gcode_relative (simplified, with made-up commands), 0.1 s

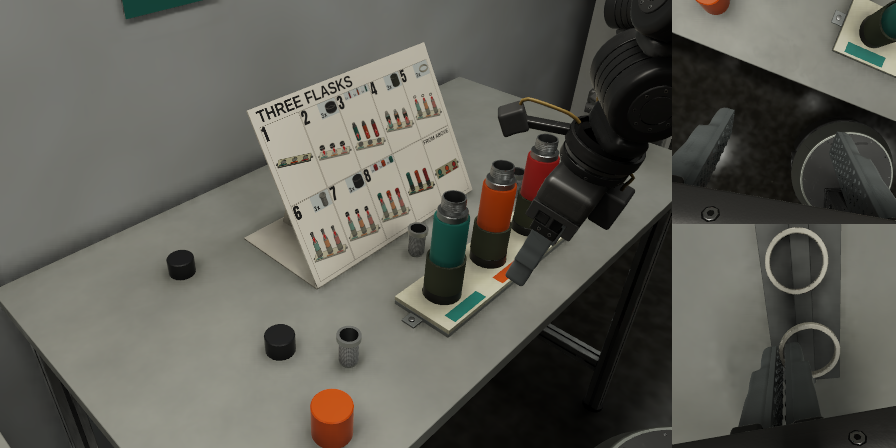R 391 -357 43, 0 0 -100, 97 -23 0, 5. L 442 374 272, 26 -6 -96, -21 -98 0, 74. Base. Camera 413 944 687, 34 -74 -58, -91 -42 0

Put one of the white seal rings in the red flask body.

T1 G91 G1 X3.9 Y19.6 Z13.4 A0.0 B0.0 C0.0 S6.2
